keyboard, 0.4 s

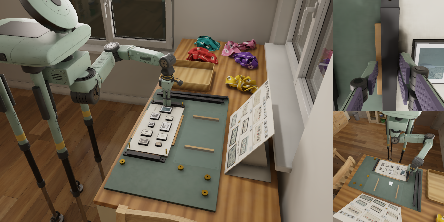R -5 870 1297, 0 100 0, -25 0 -97, 29. Base. Camera 922, -1 59 81, 100 2 0

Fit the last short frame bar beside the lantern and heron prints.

> a3 r34 s10
